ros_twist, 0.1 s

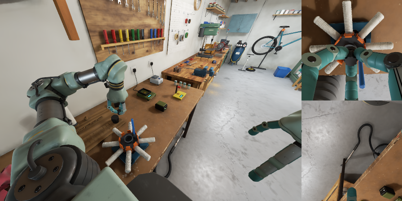R 365 -115 374, 0 0 -100, 0 100 0, 142, tips 0 -82 147, 71 41 147, -71 41 147. L 306 434 271, -4 14 -99, 90 43 3, 10, tips 0 12 145, 12 -7 146, -11 -7 146. Base. Head 38 36. Camera 94 56 632, 64 50 -59, 61 -79 0

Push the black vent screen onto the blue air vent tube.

right_twist: {linear: {x: 0.000, y: 0.000, z: 0.000}, angular: {x: 0.00, y: 0.00, z: 0.00}}
right_gripper: {position: 0.142}
right_thumb: {thumb_x: 0.000, thumb_y: 0.000, thumb_z: 0.000}
right_index: {index_x: 0.000, index_y: 0.000, index_z: 0.000}
right_middle: {middle_x: 0.000, middle_y: 0.000, middle_z: 0.000}
left_twist: {linear: {x: 0.037, y: -0.157, z: 0.024}, angular: {x: 0.00, y: 0.00, z: 0.00}}
left_gripper: {position: 0.038}
left_thumb: {thumb_x: 0.000, thumb_y: 0.000, thumb_z: 0.000}
left_index: {index_x: 0.000, index_y: 0.000, index_z: 0.000}
left_middle: {middle_x: 0.000, middle_y: 0.000, middle_z: 0.000}
cmd_vel: {linear: {x: 0.000, y: 0.000}, angular: {z: 0.00}}
head: {pan: 0.00, tilt: 0.00}
